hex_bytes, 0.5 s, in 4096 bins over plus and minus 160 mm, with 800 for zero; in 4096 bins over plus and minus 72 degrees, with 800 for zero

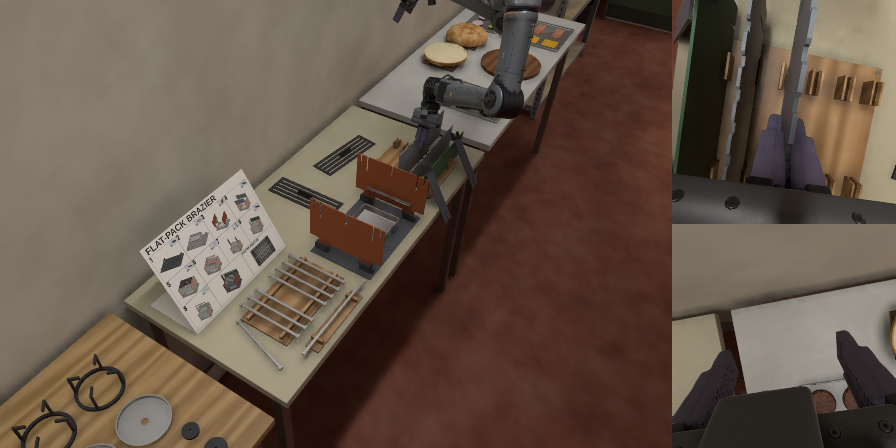R 273 1044 2326, -33 92 22, 55 0 83, 94. L 299 1259 1727, -21 94 -27, -83 -3 56, 7. Base. Camera 1389, 0 69 72, 100 0 0

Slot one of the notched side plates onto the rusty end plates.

800800800800800800000B638693378057FF7F8FF1800800800
